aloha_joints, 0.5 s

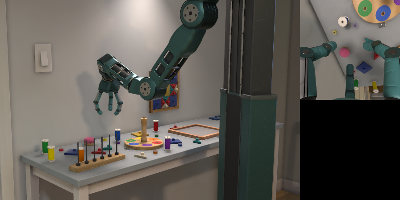R joints 55 31 86 -35 -85 -133, 313 -467 161, -2 -12 -99, 33 94 -12, 64, tips 0 -40 153, 35 20 152, -35 20 153. Torso joints 696. Base. Camera 650 1326 481, -28 -95 -15, -96 28 1
[0.964, 0.538, 1.501, -0.618, -1.483, -2.318, 0.43, 0.000, -0.040, 0.153, 0.035, 0.020, 0.152, -0.035, 0.020, 0.153, 0.696, 0.000, 0.000, 0.000]

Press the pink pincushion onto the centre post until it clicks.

[0.917, 0.564, 1.164, -0.518, -0.986, -2.396, 0.43, 0.000, -0.040, 0.153, 0.035, 0.020, 0.152, -0.035, 0.020, 0.153, 0.696, 0.000, 0.000, 0.000]
